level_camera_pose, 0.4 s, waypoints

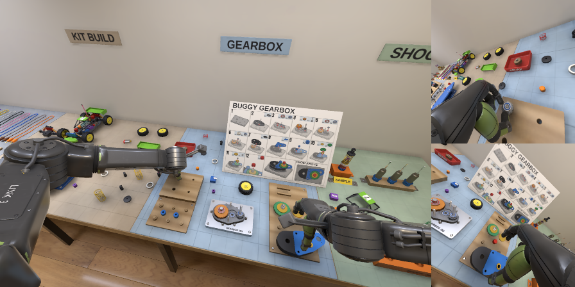R 235 510 241, 0 100 -1, 20 1 98, 84, tips 15 -3 125, 24 96 125, 6 97 125, -10 40 66, -21 39 60. L -162 587 494, 1 100 4, 54 3 -84, 9, tips 18 -30 107, 18 -62 107, 7 -45 63, -10 -43 56, -22 -42 50. Base. Camera 627, 0 65 76, 100 0 0
R559627310500600499520501598084t500500500i500500500m500500500r500500500l500500500 L459647373501600504554503416009t500500500i500500500m500500500r500500500l500500500 B500500500

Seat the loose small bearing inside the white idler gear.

Rr500499500 L460647374499600505554505416012t500502499i499495500m500501510r500502506l500501506
